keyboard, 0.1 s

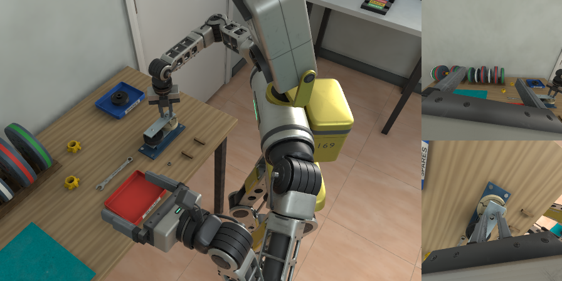R -170 959 915, 0 100 0, 99 0 12, 22. L -150 569 333, -87 7 50, 50 24 83, 110. Base. Camera 1069, 0 77 63, 100 0 0

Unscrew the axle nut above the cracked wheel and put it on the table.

R> r1 e2
